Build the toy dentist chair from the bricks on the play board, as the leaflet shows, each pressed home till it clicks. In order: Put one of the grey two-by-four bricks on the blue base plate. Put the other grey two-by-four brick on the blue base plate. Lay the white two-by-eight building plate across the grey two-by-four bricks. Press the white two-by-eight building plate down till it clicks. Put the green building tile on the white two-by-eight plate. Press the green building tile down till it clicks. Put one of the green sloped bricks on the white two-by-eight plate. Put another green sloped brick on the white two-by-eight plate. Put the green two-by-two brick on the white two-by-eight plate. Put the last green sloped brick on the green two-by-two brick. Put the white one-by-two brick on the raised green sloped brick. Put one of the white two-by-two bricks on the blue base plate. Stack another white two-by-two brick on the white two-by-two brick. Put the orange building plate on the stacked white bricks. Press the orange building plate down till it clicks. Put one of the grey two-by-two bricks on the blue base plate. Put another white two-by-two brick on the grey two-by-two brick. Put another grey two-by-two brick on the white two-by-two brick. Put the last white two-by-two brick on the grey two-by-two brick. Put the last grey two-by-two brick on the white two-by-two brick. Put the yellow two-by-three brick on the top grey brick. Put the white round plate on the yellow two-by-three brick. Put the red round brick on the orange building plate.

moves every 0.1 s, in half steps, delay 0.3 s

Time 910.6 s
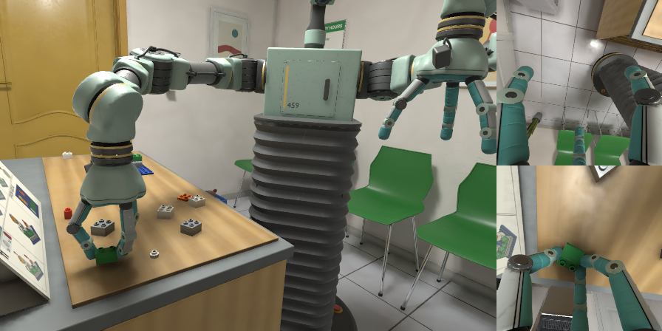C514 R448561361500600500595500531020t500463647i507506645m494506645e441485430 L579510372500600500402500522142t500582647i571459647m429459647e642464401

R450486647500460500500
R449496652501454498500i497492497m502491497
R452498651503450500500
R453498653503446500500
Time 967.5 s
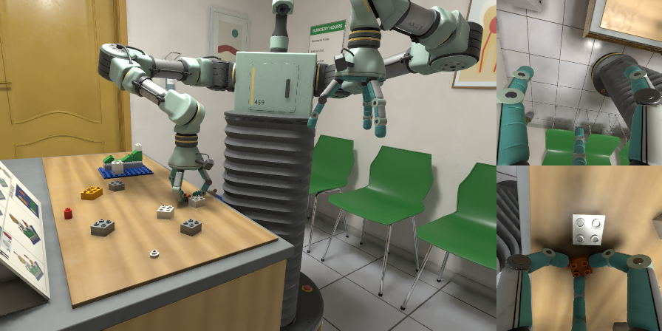C514 R459570442500600500406500466033t500474632i521512633m479512632e403480472 L554510403500600500402500522142t500582647i571459647m429459647e617464432

R499458502
R490438510t500504498i497497498
R472422521500502500500
R435430548500510500500
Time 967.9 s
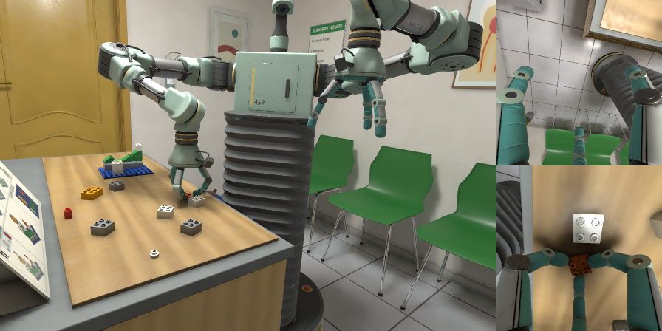C514 R459568442500600500406500466032t500474633i520512632m480512632e403479472 L554510403500600500402500522142t500582647i571459647m429459647e617464432

R398450572500518500500
R373472590501526498500
R363484595501532498500e416500664
R365490596500534500500
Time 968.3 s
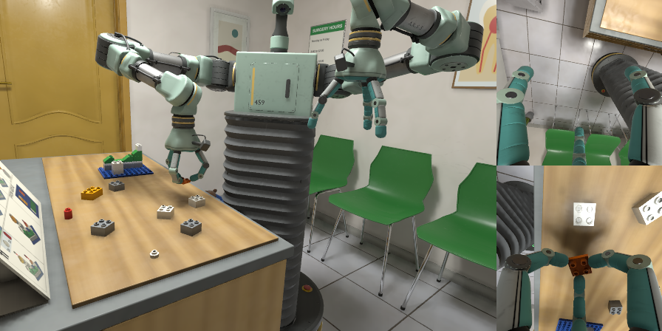C514 R455556445500600500406500467032t500474633i520512632m480512632e398472478 L554510403500600500402500522142t500582647i571459647m429459647e617464432

R365492596500536500500
R366492595502536501500
R366492595502536501500
R370492593502534501500
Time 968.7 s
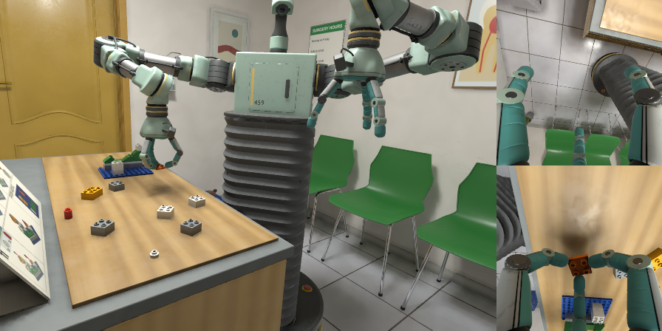C514 R432553460501600500401501484032t500474633i520512632m480512632e383471506 L554510403500600500402500522142t500582647i571459647m429459647e617464432

R377492588502530501500i498496499m503497498
R397494573502522501500
R419496555502514501500
R446500538502508501500
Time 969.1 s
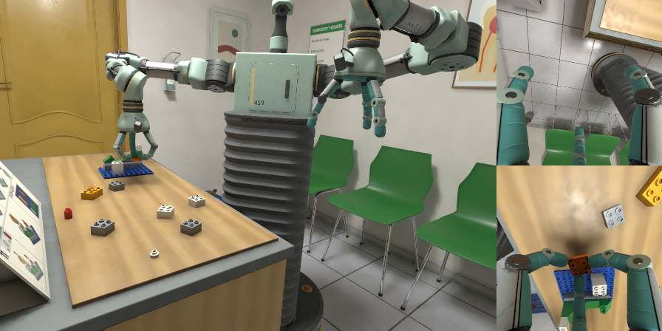C514 R409552477501600500400501505032t500474633i520512632m480512632e378479539 L554510403500600500402500522142t500582647i571459647m429459647e617464432

R464506525
R483510515500502503500
R492514506500502503500m502496498
R500512503
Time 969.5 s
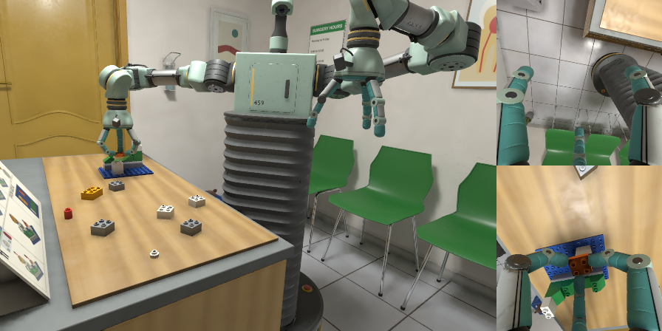C514 R394552488502600500401502516032t500474633i521511633m480512632e381488557 L554510403500600500402500522142t500582647i571459647m429459647e617464432

R502510501
R502506501
R502502501
hold
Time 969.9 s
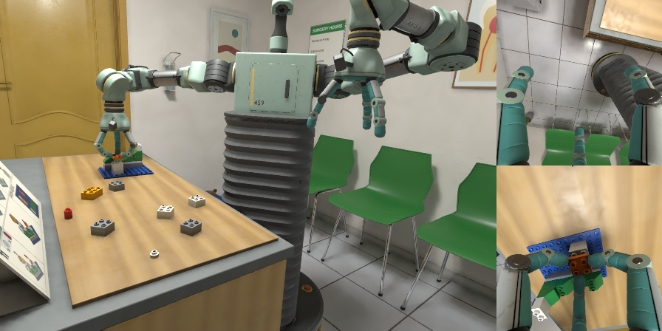C514 R391554489501600500402501517032t500474633i521511633m480511632e381488559 L554510403500600500402500522142t500582647i571459647m429459647e617464432

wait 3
R503496500
hold
hold
R504496501
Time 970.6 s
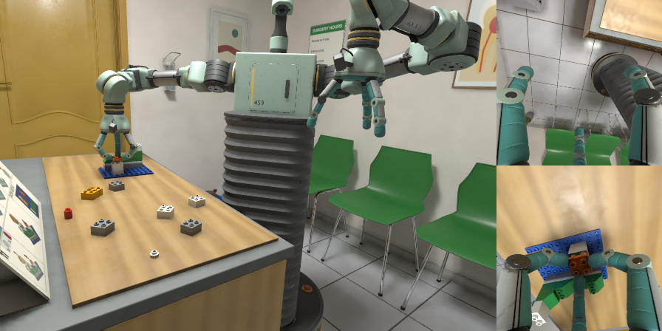C514 R391556489501600500402501517032t500474633i521511633m480511632e381488559 L554510403500600500402500522142t500582647i571459647m429459647e617464432

hold
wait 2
R500500503498500499500
R499502504497502497500
R499504504
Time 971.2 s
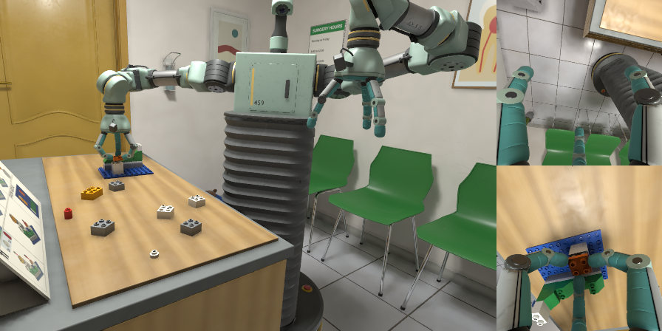C514 R391555489501600500402501517032t500474633i521511633m480511632e381488558 L554510403500600500402500522142t500582647i571459647m429459647e617464432

R500504503497502497500
R502504501
hold
R502502501
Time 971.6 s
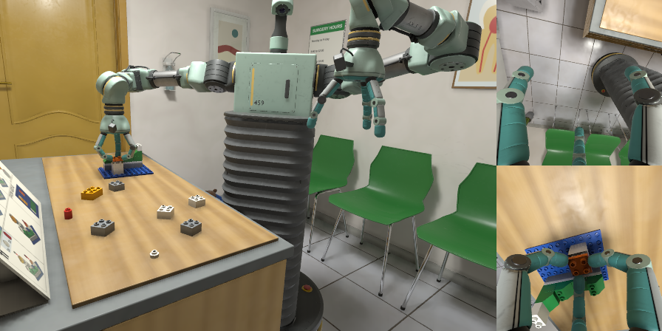C514 R391556489502600499402502518032t500474633i521511633m480511632e382489559 L554510403500600500402500522142t500582647i571459647m429459647e617464432

hold
R503500503
Rt500504498i498498499m501498499
Rt500503499
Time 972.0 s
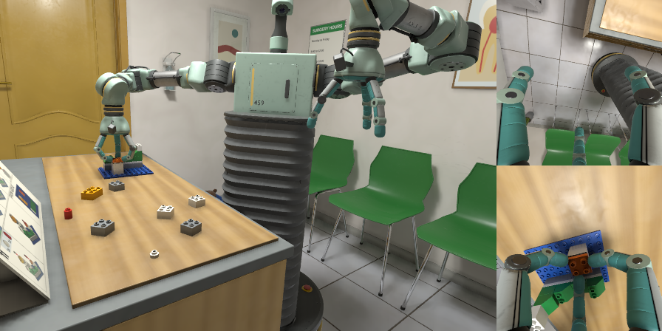C514 R391557489503600498402503519032t500474633i521511633m480511632e382489560 L554510403500600500402500522142t500582647i571459647m429459647e617464432

Rt500503498
Rt500504498m502497499
Ri497497498
hold
Rt500503498i498498498m502498499
Rt500501500i499499500m501499500
Rt500499500i501500500m499500500
R502496501t500497500i502501500m498501500
Rt500496500i503502500m496502500
Ri504502500
Ri504503500m497502500
Ri502502500m498502500
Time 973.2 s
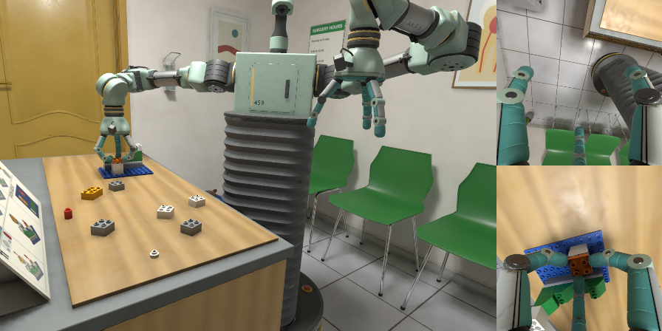C514 R391557489503600498402503519035t500472633i522511633m479512632e382489560 L554510403500600500402500522142t500582647i571459647m429459647e617464432

hold
Rt500501500
hold
R503486503
R503476503
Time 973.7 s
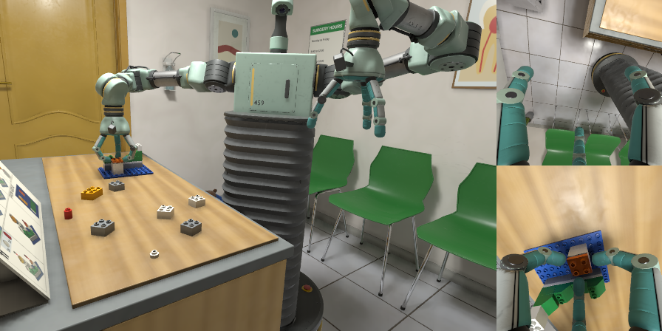C514 R391557489503600498402503519043t500470633i525514633m475514632e382489560 L554510403500600500402500522142t500582647i571459647m429459647e617464432

hold
R502486501
hold
hold
hold
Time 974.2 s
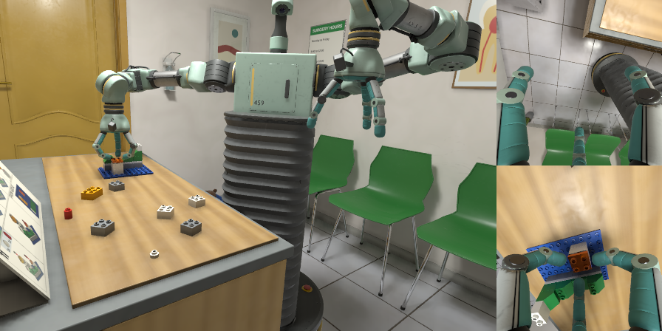C514 R391555489503600498402503518042t500471632i525514633m475514632e382489560 L554510403500600500402500522142t500582647i571459647m429459647e617464432

R502492501t500509500i492496500m507496500
R502490501t500513500i489494500m510494500
R502490501502500501500i489494500m510494500
Rt500509500m510495500
Rt500503500i495497500m504498500
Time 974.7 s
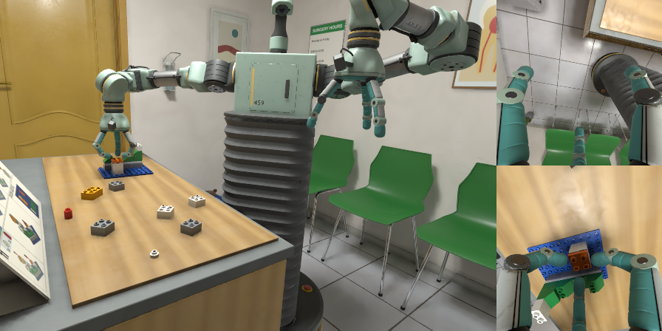C514 R391554489503600498402503518035t500475633i522513633m477513633e382489560 L554510403500600500402500522142t500582647i571459647m429459647e617464432

R502496501500500503500m504498500
Ri499500500m501500500
R502496501500500503500t500502498i495497497m506497497
R500498500502500501500t500502500i499500500m501499500
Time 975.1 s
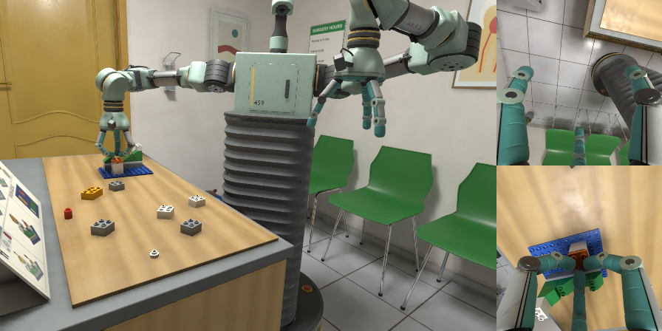C514 R391554489502600499402502519014t500485633i513507633m487508633e382489560 L554510403500600500402500522142t500582647i571459647m429459647e617464432

R500498500503500503500t500503498i495497497m504497497
R502504501t500501501i501501501m498501501
R502512501t500500501
R502522504m498501502
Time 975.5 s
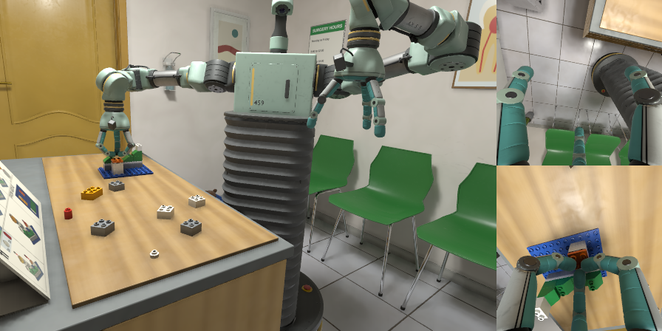C514 R391554489501600500402501518008t500487632i510506632m490506632e381488559 L554510403500600500402500522142t500582647i571459647m429459647e617464432

R501528506
R499528507e498494499
R498528509e498492496
R498526509500500500500e498492496
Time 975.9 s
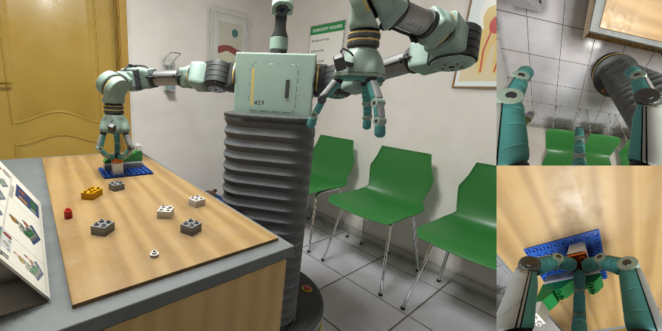C514 R391556489500600500402500518009t500487632i511506632m489506632e381488558 L554510403500600500402500522142t500582647i571459647m429459647e617464432

R498524509t500498502
R501512506t500500501i499499500m501499500
R500500503t500503500i495497498m505497498
R502486501t500506498i491495495m508495495
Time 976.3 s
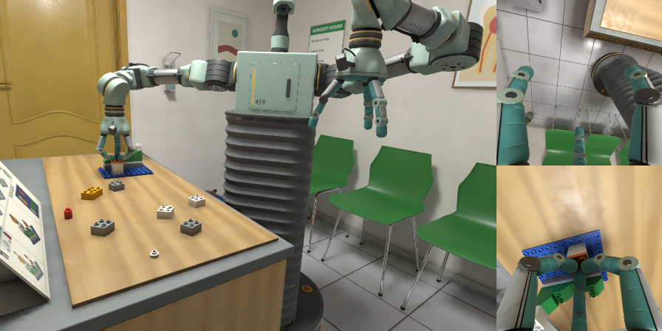C514 R391557489499600499402500518007t500489630i510506630m490506630e381487558 L555510403500600500402500522142t500582647i571459647m429459647e617464432

R502476501
R504470501t500496504i504502504m496503504
R506476502i505503504
R504484501t500496503
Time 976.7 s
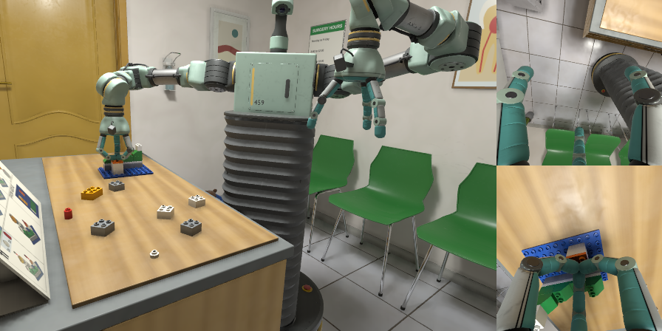C514 R390557489500600500402500518000t500492629i506504629m494503628e381487558 L554510403500600500402500522142t500582647i571459647m429459647e617464432

hold
hold
hold
R502502501
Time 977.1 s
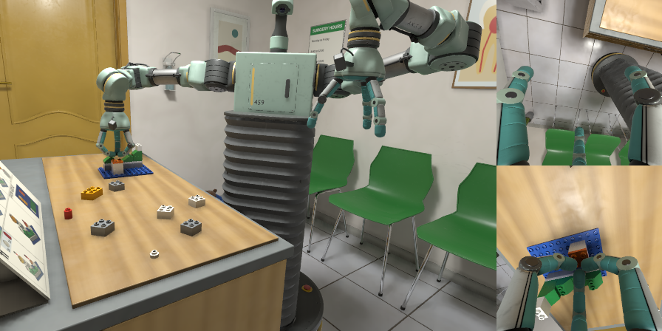C514 R391553489500600500402500518009t500488633i511506632m489506632e381486558 L554510403500600500402500522142t500582647i571459647m429459647e617464432

R503506503
R503512503
R503514503
R502520504
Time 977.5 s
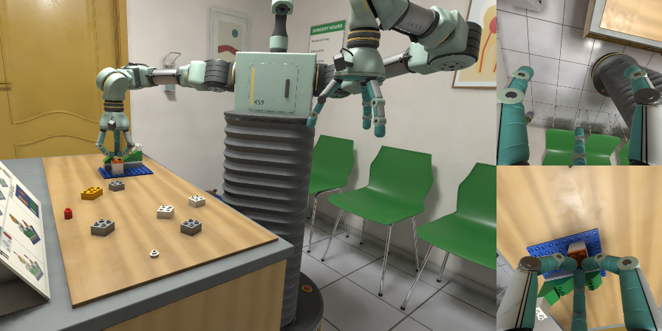C514 R391554489500600500402500518009t500487633i511507633m489506633e381486558 L554510403500600500402500522142t500582647i571459647m429459647e617464432

R501526506
R499526507
R498530509t500499501
R497530510t500498502
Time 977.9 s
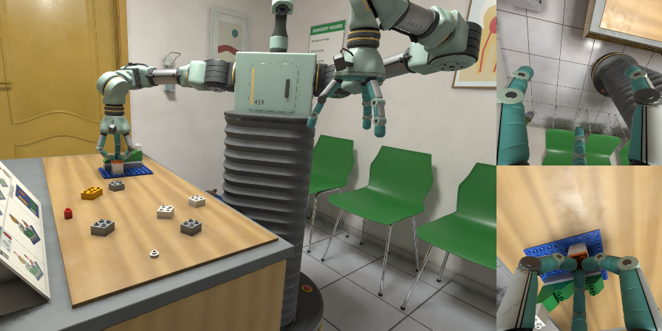C514 R391557489500600500402500518009t500488632i511506632m489506632e381486558 L554510403500600500402500522142t500582647i571459647m429459647e617464432

Rt500497503i502500503m498500503
R498514506t500497504m497501504
R500500503t500497505i503500504m496501505
R502490501t500497506i503501505m496501506
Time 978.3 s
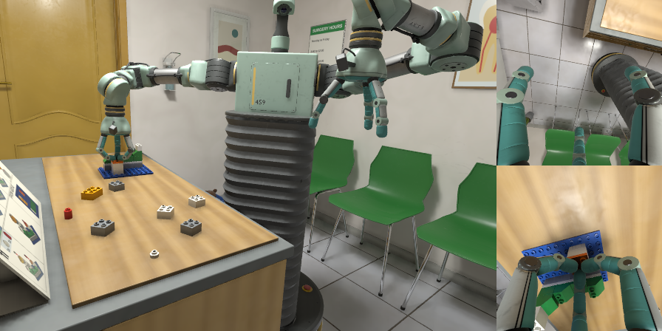C514 R391557489499600499402499518007t500489629i510506630m491506629e381486558 L555510403500600500402500522142t500582647i571459647m429459647e617464432

R502482501m495502505
R503480503t500497504i503501504m496502504
R503482503i501500501
R504486501t500500499i499500499m501500499
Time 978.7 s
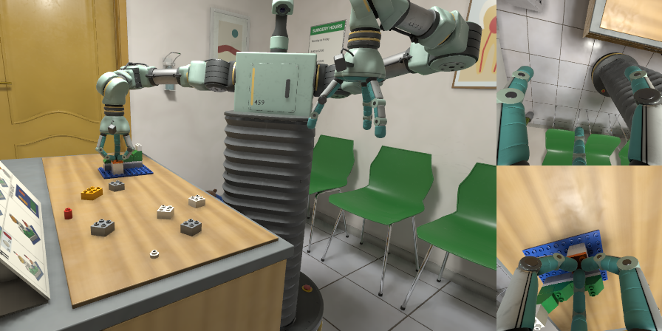C514 R391556489500600500402500518009t500487633i511506633m489506633e381486558 L554510403500600500402500522142t500582647i571459647m429459647e617464432

R503490503t500501497i498500497m502499497
Rt500502497
R502496501
hold
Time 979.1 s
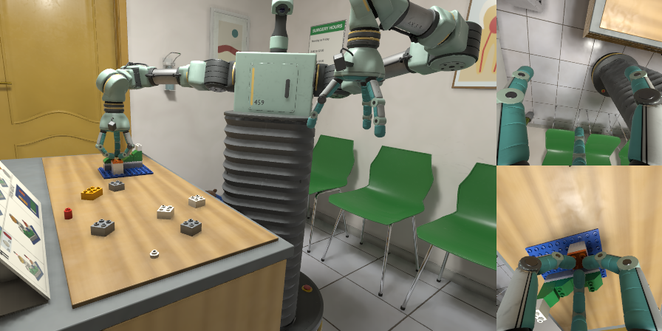C514 R391554489500600500402500518013t500485635i512507634m487507635e381486558 L554510403500600500402500522142t500582647i571459647m429459647e617464432

hold
R503498503
R500502503
R500508503
R500514503
R502522504
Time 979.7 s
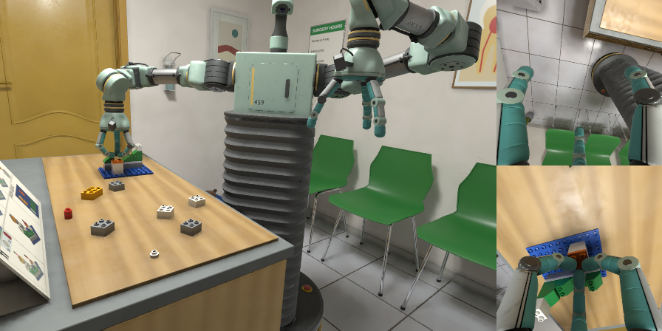C514 R391554489500600500402500518010t500487633i511507632m488507633e381486558 L554510403500600500402500522142t500582647i571459647m429459647e617464432

R501528506
R499530507
R497534510t500499502i501500502
R497534510t500498503
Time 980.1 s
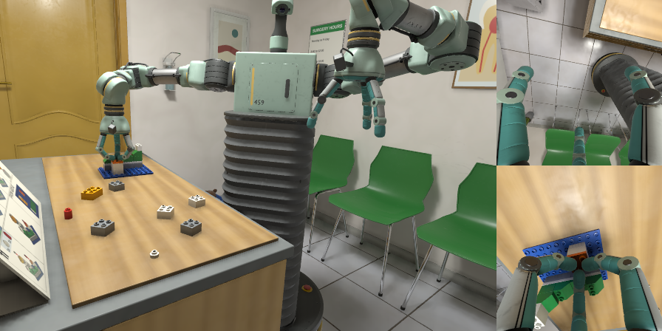C514 R391557489500600500402500518009t500488632i511507632m489506632e381486558 L554510403500600500402500522142t500582647i571459647m429459647e617464432

R497530510t500497504i502500504m498501504
R498518506t500497505m498501505
R499502504t500496506i503500505m497501506
R500492503t500496507i504501506
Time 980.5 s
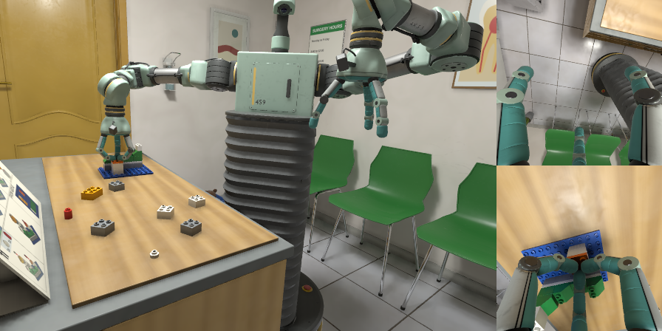C514 R391557489499600499402499518007t500489629i510506629m490506629e381486558 L555510403500600500402500522142t500582647i571459647m429459647e617464432

R502484501m496502506
R503482503t500496505
R504482501
R504484501t500499500i500500499m500500499
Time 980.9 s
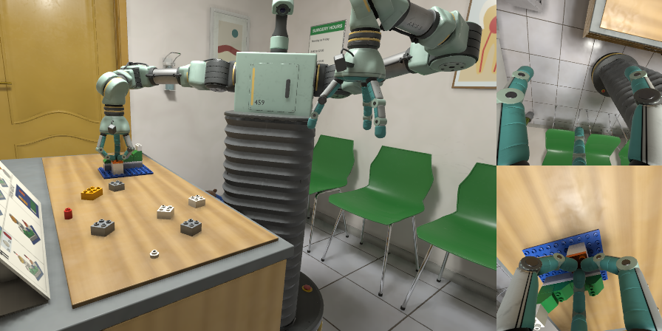C514 R390556489500600500402500519008t500488633i511506633m489506633e381486558 L554510403500600500402500522142t500582647i571459647m429459647e617464432

Rt500502497i498500498m502499497
hold
Rt500502497i499500498
hold
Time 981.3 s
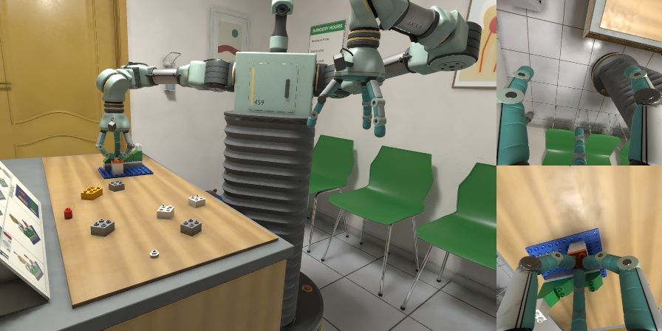C514 R391554489500600500402500518014t500485636i513507635m487507635e381486558 L554510403500600500402500522142t500582647i571459647m429459647e617464432

hold
hold
R503482503
R502470501
R502470501
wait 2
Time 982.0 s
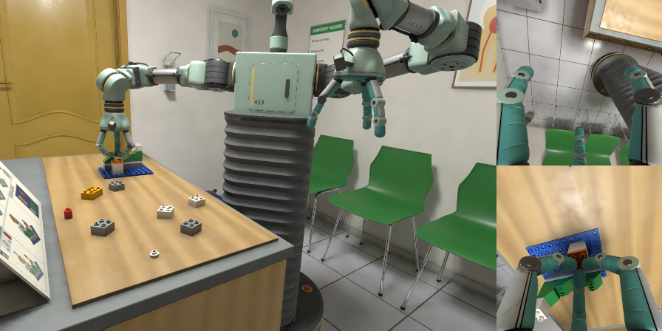C514 R391554489500600500402500518010t500487633i511507632m489506633e381485558 L554510403500600500402500522142t500582647i571459647m429459647e617464432

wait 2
Rt500492507i507504507m493504506
Rt500473515i525514516m475515515
Rt500449516i545526516m455526516
Rt500444507i547527508m453528508
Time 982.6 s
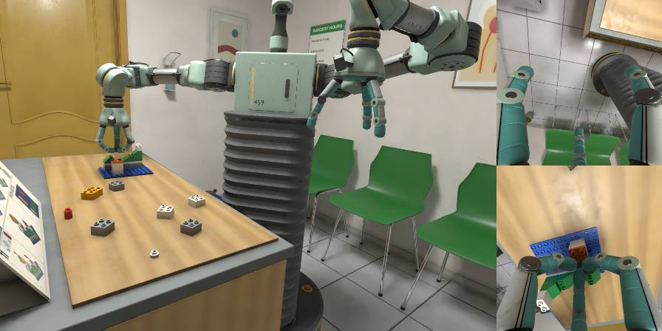C514 R391550489500600500402500518010t500487633i511507632m489506633e381485559 L554510403500600500402500522142t500582647i571459647m429459647e617464432

Rt500460500i538522499m462522499
Rt500477496
Rt500490498i510506497m490506497
hold
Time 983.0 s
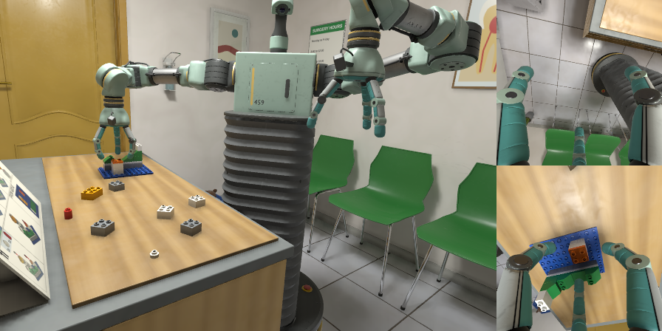C514 R391550489500600500402500518099t500441650i550529650m450528651e381485559 L554510403500600500402500522142t500582647i571459647m429459647e617464432

Rt500497500
R506490492500502500500t500510501i494496500m506497500
R516474464500508500500t500515500i489494500m510494500
R530466429500522500500t500512500i490494500m510494500
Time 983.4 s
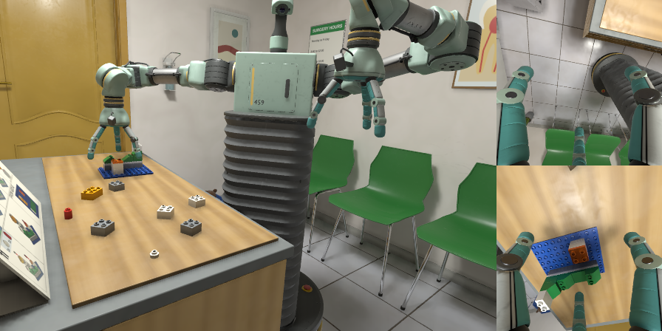C514 R391550489500600500402500518142t500418646i570541647m430541647e381485559 L554510403500600500402500522142t500582647i571459647m429459647e617464432

R544480389500542500500t500508499i491494500m509494500
R552502367500558500500t500505500i490494500m510494500e487456342 Le500500500
R555524362500562500500i490494500m510494500
R548536384499554502500t500505500i490495500m510495500
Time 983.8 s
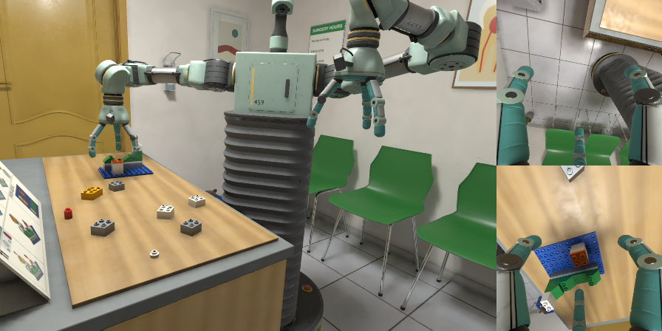C514 R393547484500600500403500523124t500431647i561535647m439536647e380484553 L554510403500600500402500522142t500582647i571459647m429459647e617464432

R533548424497534500500t500507500i490494500m510495500
R519550461497516500500t500508500i490494500m510494500
R507538488t500508500i490494500m510494500
R501520498t500508500i490494500m510494500
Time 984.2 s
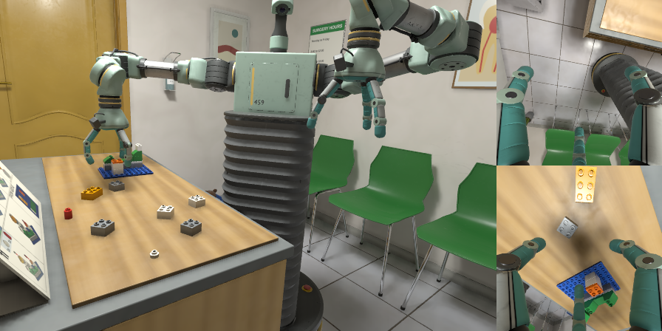C514 R401550461500600501416499554104t500436647i550529647m450529647e378477526 L554510403500600500402500522142t500582647i571459647m429459647e617463432

R502506501t500508500i489494500m510494500
R502500501t500508500i489494500m511494500
Rt500510500i490495500m510494500
Rt500512500i495497500m505497500
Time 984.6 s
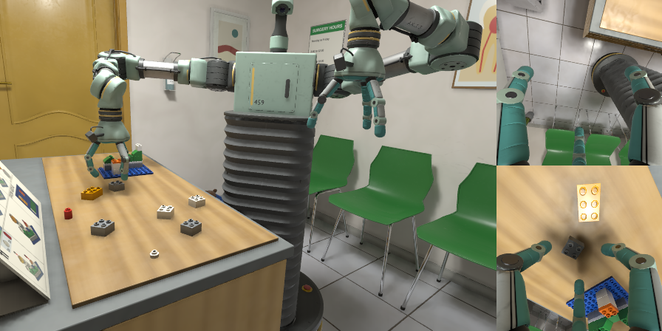C514 R403558456500600500420500560080t500446647i539522647m461523647e379479519 L554510403500600500402500522142t500582647i571459647m429459647e617463432

Rt500512500i497498500m504498500
Rt500497500i492495500m508495500
hold
hold
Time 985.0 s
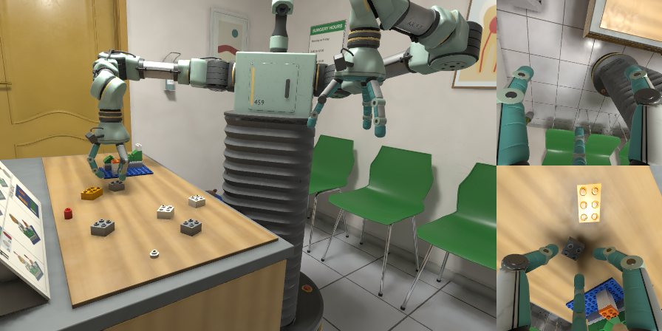C514 R403558456500600500420500560055t500458647i527516647m472516647e379479519 L554510403500600500402500522142t500582647i571459647m429459647e617463432

Rt500497499
hold
hold
hold
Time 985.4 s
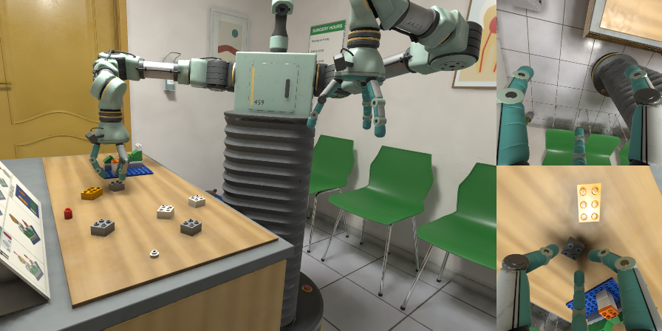C514 R403558456500600500420500560045t500456647i521512647m479512647e379479519 L554510403500600500402500522142t500582647i571459647m429459647e617463432

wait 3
R500522500500502500500t500505501i495497500m505497500
R497542500
R499544502t500505500i495497500m505497500
R499524502t500506500i495497500m505497500
R502506501t500506500i495497500m505497500
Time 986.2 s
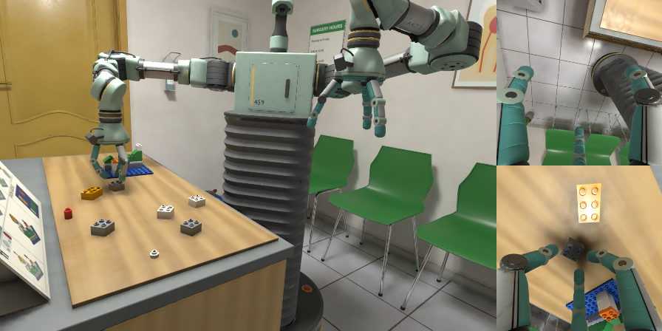C514 R403560456500600500420500560040t500457647i518510647m482510647e379479519 L554510403500600500402500522142t500582647i571459647m429459647e617463432

Rt500505500i495497500m505497500
Rt500500499i494497499m502499499
Ri494496499
Rt500503499i497498498m503498498
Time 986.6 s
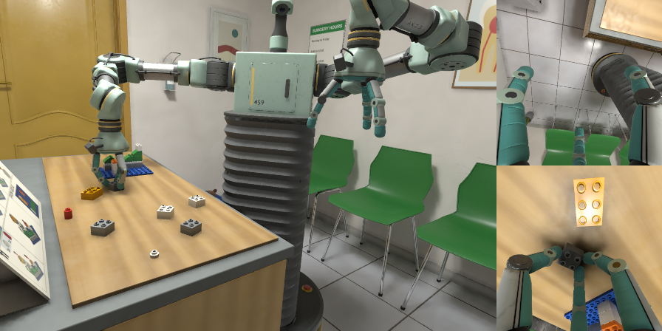C514 R403565455500600500420500560029t500462647i512507647m487507647e380482518 L554510403500600500402500522142t500582647i571459647m429459647e617463432

Rt500509499i494495496m508495497
Rt500513497i489492492m512493493
Rt500515496i487490491m513492492
Ri489491492m510492493
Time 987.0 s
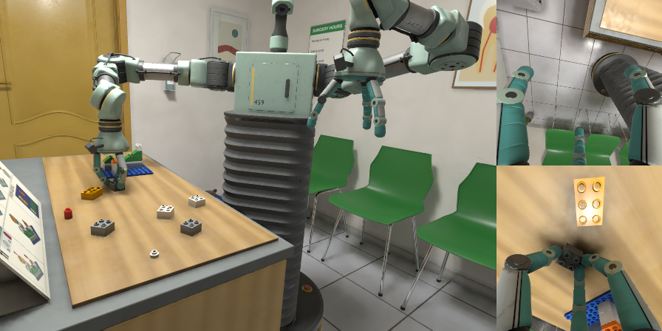C514 R403565455500600500420500560025t500461647i508507647m490506646e380482518 L554510403500600500402500522142t500582647i571459647m429459647e617463432

Ri490491493m509492494 B500501500
B504508500
B510521500
B517536499
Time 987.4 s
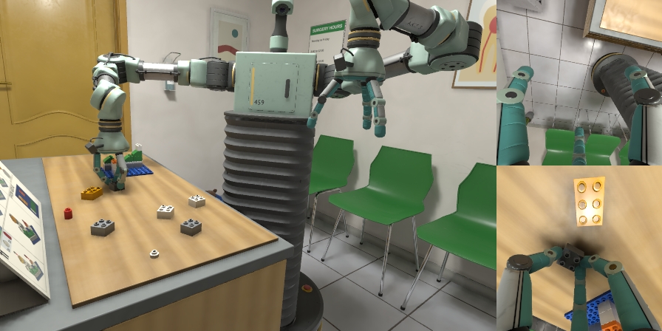C514 R403565456500600500420500560020t500463647i506506645m493506645e380482518 L554510403500600500402500522142t500582647i571459647m429459647e617463432

B521547499
B523552500
Ri492491494m508491494 B523550500
B520541500
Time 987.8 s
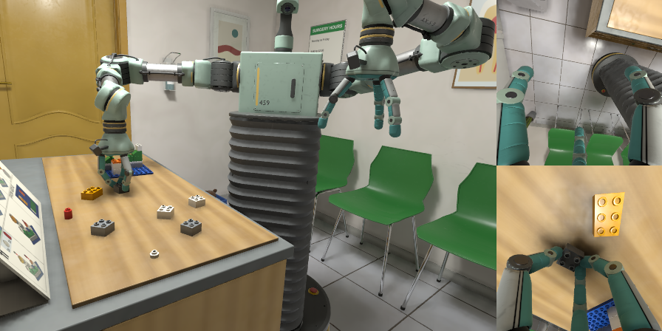C514 R410565450501600500420501561020t500463647i506506645m493506645e386482513 L561509397501600500402501522142t500582647i571459647m429459647e624464427

R490502510498502499500 B513528499
B506513500
hold
R495498506
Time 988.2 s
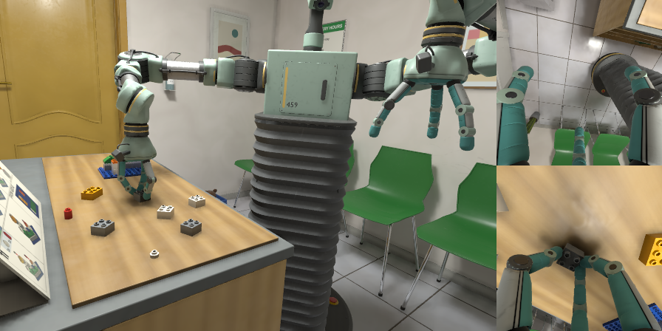C514 R430564435499600500420499560020t500463647i506506645m493506645e404482500 L581511382499600501402499522142t500582647i571459647m429459647e641463413

hold
hold
Ri493490494m508490494
R506496499
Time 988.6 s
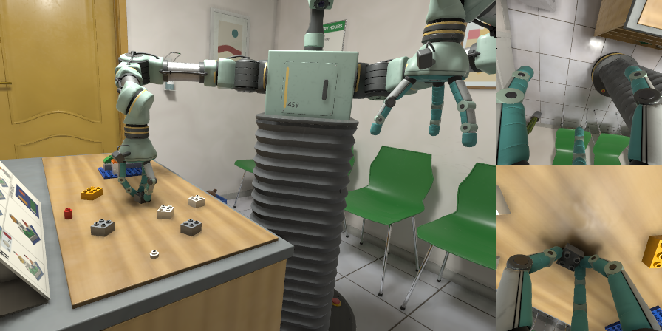C514 R429565436500600499421501561020t500463647i506506645m493505645e406482498 L580509383500600500402500522142t500582647i571459647m429459647e644463411

hold
hold
hold
Ri493491495m507490495
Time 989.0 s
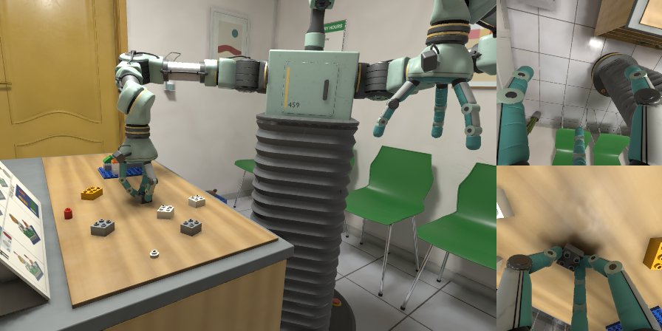C514 R430565435500600500421500561020t500463647i506505645m493505645e406482497 L581510382500600500402500522142t500582647i571459647m429459647e644464411

hold
R503494503
R498470519500506500500
R491444539500514500500
